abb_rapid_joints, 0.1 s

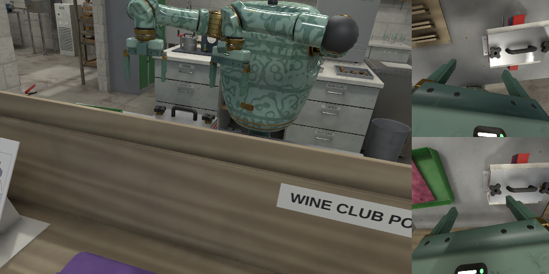R joints 104 44 -91 99 135 -114 61, 487 -217 258, 1 1 -100, -52 85 0, 110. L joints 105 22 -88 112 135 -111 -54, 385 45 259, 2 -1 -100, 0 -100 1, 104. Torso joints 366. Base. Camera 1197 553 527, -74 -52 -42, -60 80 7
T_ROB_R: MoveAbsJ [104.5,44.1,-90.9,99.2,134.7,-114.4,61.5], vmax, fine, tool0;
T_ROB_R: g_MoveTo 109.8;
T_ROB_L: MoveAbsJ [104.8,22.4,-88.2,112.3,134.7,-111.4,-54.0], vmax, fine, tool0;
T_ROB_L: g_MoveTo 104.2;
Set_torso [365.7];
Set_base [0.0,0.0,0.0];

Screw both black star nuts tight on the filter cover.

T_ROB_R: MoveAbsJ [105.8,45.0,-90.8,97.0,136.4,-116.4,59.6], vmax, fine, tool0;
T_ROB_R: g_MoveTo 109.6;
T_ROB_L: MoveAbsJ [106.7,25.2,-87.9,114.5,137.6,-112.1,-54.0], vmax, fine, tool0;
T_ROB_L: g_MoveTo 109.8;
